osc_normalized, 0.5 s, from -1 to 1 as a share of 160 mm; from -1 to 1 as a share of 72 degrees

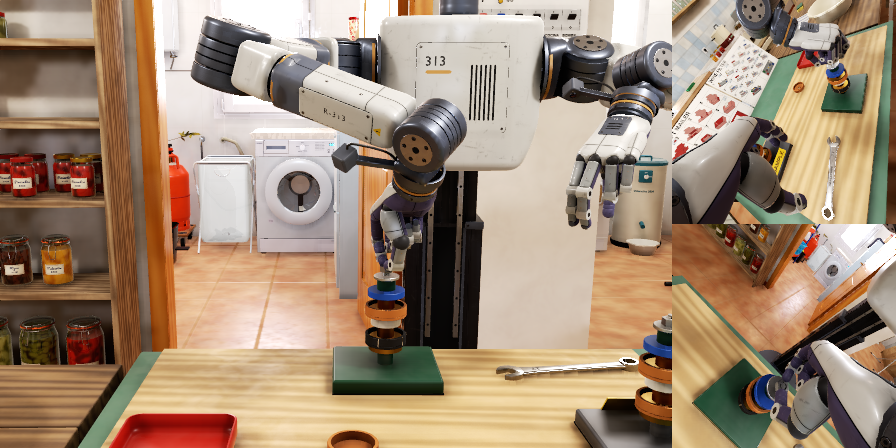R 437 -130 166, 0 0 -100, -96 -28 0, 4, tips 19 33 107, 18 60 109, 7 45 63, -10 42 56, -22 42 51. L 403 157 245, 0 0 -100, -76 66 0, 77, tips 15 -1 124, 24 -92 125, 6 -93 125, -10 -40 66, -22 -39 60. Base. Camera 1378 -158 423, -98 -5 -20, -5 100 0

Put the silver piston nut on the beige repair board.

[-0.003, -0.002, 0.044, 0.002, 0.000, 0.009, 1.00, 0.000, 0.000, 0.000, 0.000, 0.000, 0.000, 0.000, 0.000, 0.000, 0.000, 0.000, 0.000, 0.000, 0.000, 0.000, 0.000, 0.000, 0.000, 0.000, 0.000, 0.000, -0.60, 0.000, 0.000, 0.000, 0.000, 0.000, 0.000, 0.000, 0.000, 0.000, 0.000, 0.000, 0.000, 0.000, 0.000, 0.000, 0.000, 0.000, 0.000]
